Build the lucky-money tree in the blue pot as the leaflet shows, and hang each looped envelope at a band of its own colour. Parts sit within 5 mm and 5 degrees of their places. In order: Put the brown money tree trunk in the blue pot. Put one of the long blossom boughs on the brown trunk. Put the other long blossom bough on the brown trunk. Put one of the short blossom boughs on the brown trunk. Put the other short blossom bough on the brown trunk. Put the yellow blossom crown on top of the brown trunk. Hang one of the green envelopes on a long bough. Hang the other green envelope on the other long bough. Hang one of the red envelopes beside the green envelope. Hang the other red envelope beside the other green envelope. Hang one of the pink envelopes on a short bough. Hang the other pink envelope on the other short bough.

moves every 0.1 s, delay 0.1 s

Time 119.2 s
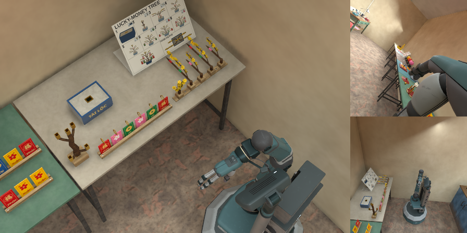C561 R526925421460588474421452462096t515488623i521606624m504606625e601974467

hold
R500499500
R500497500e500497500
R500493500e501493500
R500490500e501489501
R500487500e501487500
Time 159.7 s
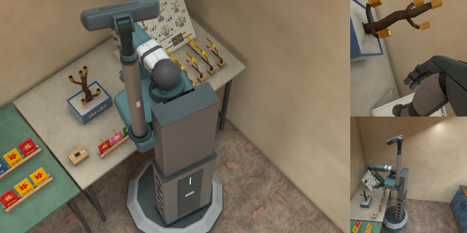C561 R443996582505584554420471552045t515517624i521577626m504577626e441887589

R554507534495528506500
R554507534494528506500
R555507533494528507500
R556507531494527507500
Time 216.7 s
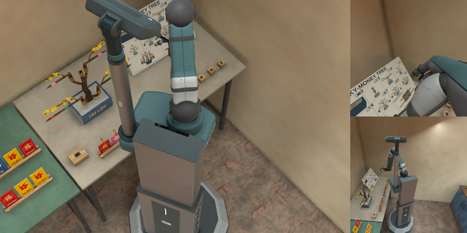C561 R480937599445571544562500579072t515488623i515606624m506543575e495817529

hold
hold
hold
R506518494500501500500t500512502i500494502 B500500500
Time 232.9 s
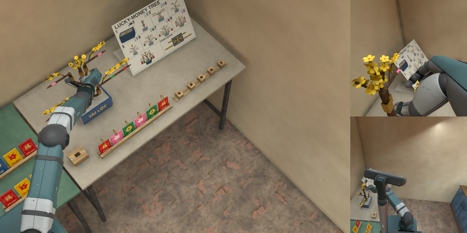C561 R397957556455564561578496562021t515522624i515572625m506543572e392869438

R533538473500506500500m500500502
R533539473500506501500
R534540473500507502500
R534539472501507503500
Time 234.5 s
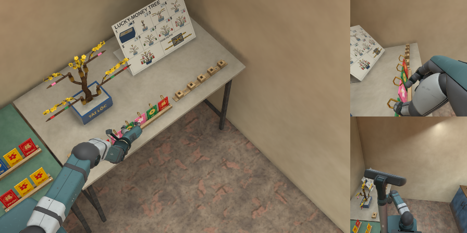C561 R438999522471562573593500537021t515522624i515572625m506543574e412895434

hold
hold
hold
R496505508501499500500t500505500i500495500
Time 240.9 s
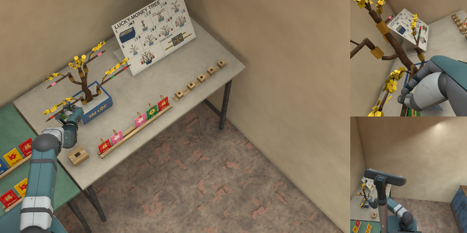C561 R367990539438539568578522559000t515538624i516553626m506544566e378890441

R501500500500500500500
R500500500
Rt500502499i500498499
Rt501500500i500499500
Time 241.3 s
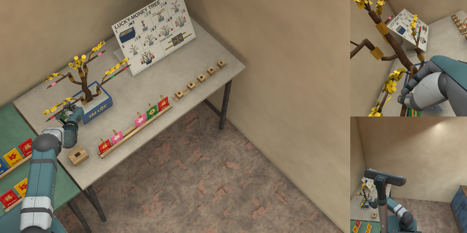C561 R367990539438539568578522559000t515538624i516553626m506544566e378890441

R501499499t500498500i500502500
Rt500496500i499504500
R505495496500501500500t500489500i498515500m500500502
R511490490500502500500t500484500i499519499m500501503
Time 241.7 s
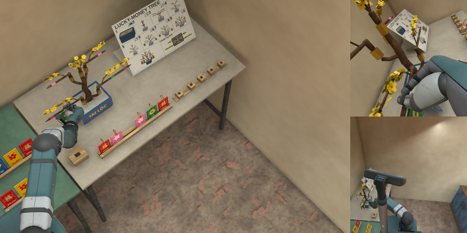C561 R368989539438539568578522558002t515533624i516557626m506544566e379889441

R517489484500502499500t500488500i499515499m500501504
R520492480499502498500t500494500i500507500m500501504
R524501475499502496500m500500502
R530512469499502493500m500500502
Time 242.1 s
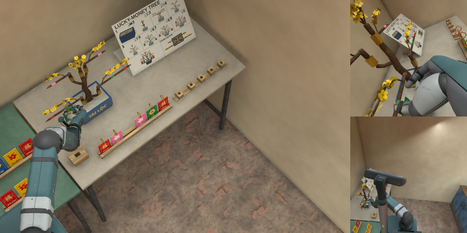C561 R375986531441541570580521556022t515522624i515572625m506545571e383881441

R535520464499502491500m500500502
R537522462500502491500
R537521462499502489500
R537520463497500485500m500499501
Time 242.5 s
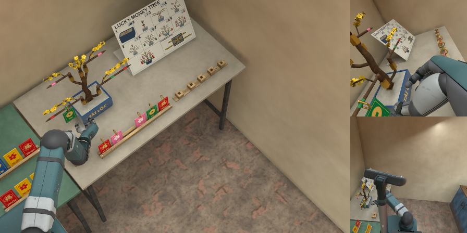C561 R389995515449549571584510553022t515522624i515572626m507545572e391884440

R535519465495500486500
R531517469495502492500m500499501
R521512478497503496500
R510506490
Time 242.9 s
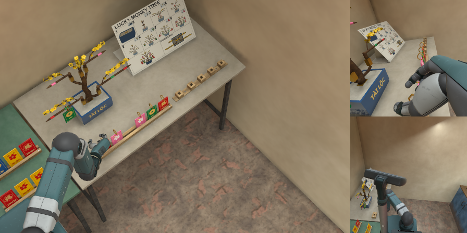C561 R403999501459561568586500552021t515522624i515572626m507544574e399886439

hold
hold
hold
B503500500
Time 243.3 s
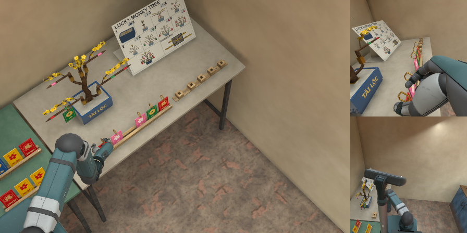C561 R405999499460562568586500551021t515522624i515572626m507544574e400886439

B511500499
B522500499
B534500498
B545500498
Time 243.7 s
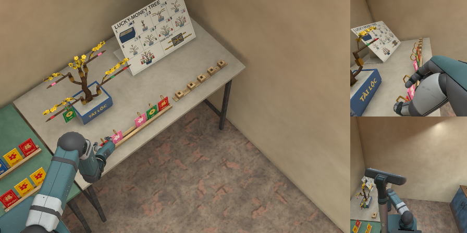C561 R409999503460562568586500551021t515522624i515572626m507544574e407886444

B553500497
B559500496
R500500500 B564500496
B566500496
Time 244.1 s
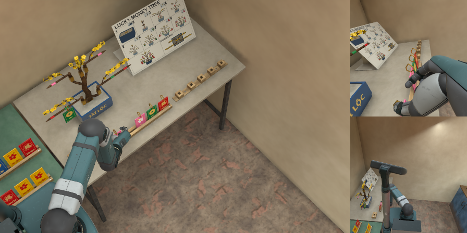C561 R429999518461562568587500550021t515522624i515572626m507544574e427886460

B566500496
B563500496
B558500497
B551500497
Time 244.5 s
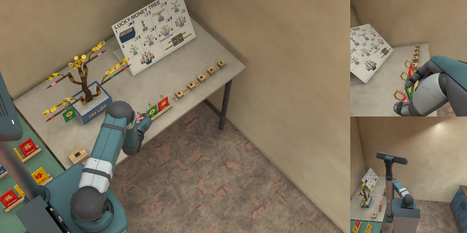C561 R452999536461562568587500549021t515522624i515572626m507544574e448886477

B543500497
B533500498
B521500499
B509500500
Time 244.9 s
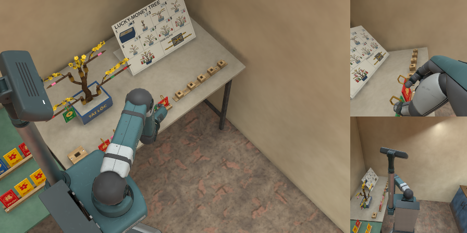C561 R466999546462562569587500549021t515522624i515572626m507544574e461886486

hold
hold
hold
hold
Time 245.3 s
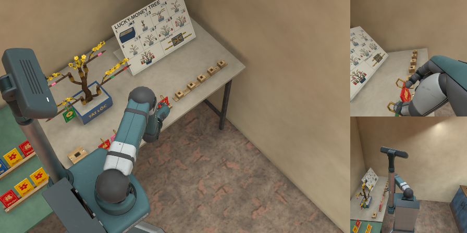C561 R467999547462562569587500549021t515522624i515572626m507544574e461886486

hold
hold
R494506505500499500500t500505500i500494500
R489512510500498500500i500493500
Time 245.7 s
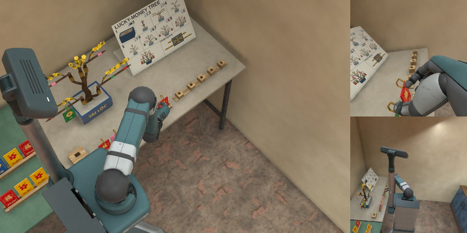C561 R467999547462562569587500549021t515522624i515572626m507544574e460887487

R489512511500497500500t500505500i500493500
R491509509t500505500i500493500
R494508507500499500500t500504500i501493500
R496506507500499500500t500504500i501493500
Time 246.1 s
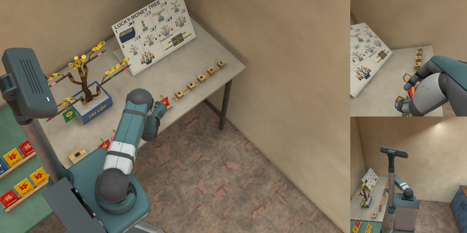C561 R462999552459561567585500552010t515528624i515563626m507544574e457892487

R497504504t500504500i501493500
Rt500504500i501493500
Rt500505500i501493499
Rt500505500
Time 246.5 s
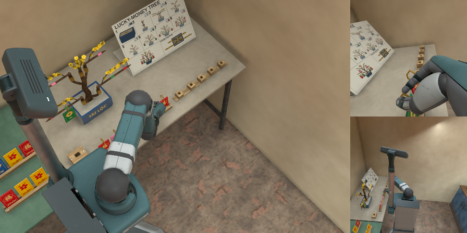C561 R461999553459562567585500553002t516533624i516555626m507544574e457893487

Rt500505500m500500501
Rt500501500
Rt500504498i500495498m500500499
Rt500507497i501491497m500500497
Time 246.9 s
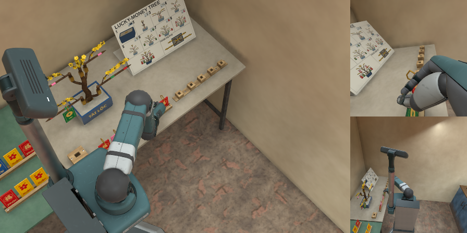C561 R462999553459562567585500553000t515536625i517552626m507544574e457893487

Rt501510496i502489496
Rm500500497
Rt501509497m500500497
R500499500m500500497
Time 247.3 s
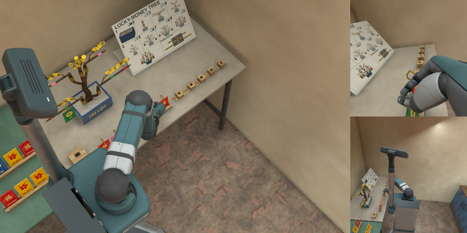C561 R462999553459562567585500553000t515537624i518550625m507544570e457893487

R500497500m500500497
R500492500m500500497
R499488501
R495486506502500502500m500500497
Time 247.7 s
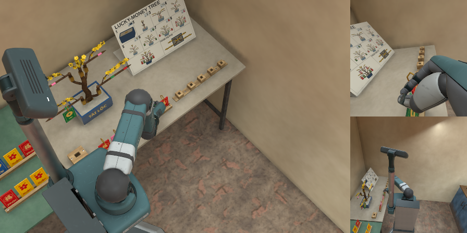C561 R462999553458562567585500553000t515537624i518550625m507544567e457890487

R488485514503500504500
R480487526505499506500
R474489537507499508500m500501498
R474488545507499509500
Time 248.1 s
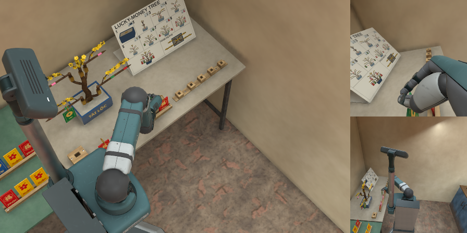C561 R454999564453553571584503554000t515537624i518550625m507544564e452890488

R480485549505500509500
R490482551502501508500
R498482551500502508500
R499486551499503509500
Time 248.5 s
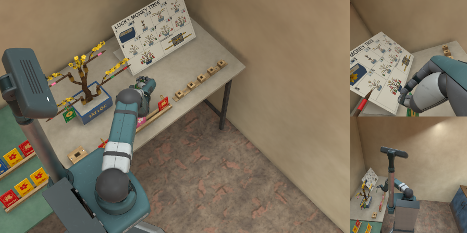C561 R449994586448543574584511553000t515537624i518550625m507545563e448894488

R496490547498503510500
R490492535499502509500
R486491522501501507500
R491494510t503509497
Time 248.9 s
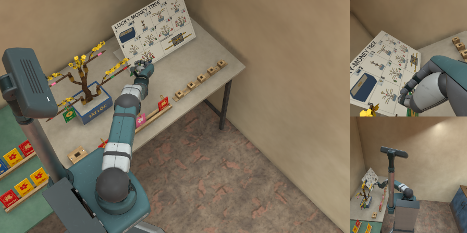C561 R444990602445536575583522550000t515537624i518550625m507545563e445902488

R498498503
hold
hold
hold
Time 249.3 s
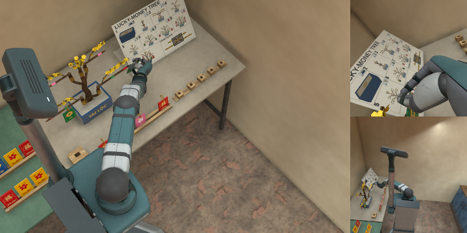C561 R444989603445536575583523550000t516537624i518550625m507545563e445903487

hold
hold
hold
hold
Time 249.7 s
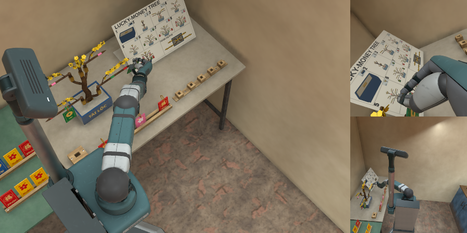C561 R444989603445536575583523550000t516537624i518550625m507545563e445903487

R496499493504499500500
R491499486507499500500
R484500482505498500500
R478500480502497500500
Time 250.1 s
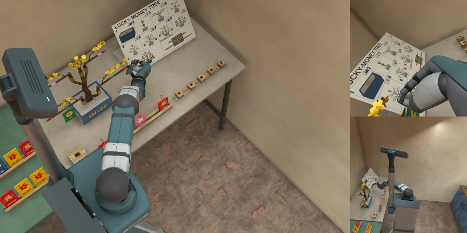C561 R440989598443531576582519553000t516537624i518550625m507545563e443900488

R474500479501496500500
R473500478501496500500
R474500479500496500500
R475501480500496500500
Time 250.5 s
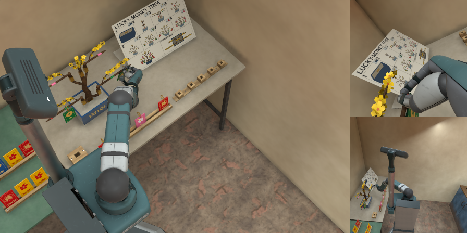C561 R429989589439531573579519558000t516537624i518550625m507545563e439894489

R476501480500496500500
R476501482500496500500
R480501486500497500500t501508498
R485503491500497500500
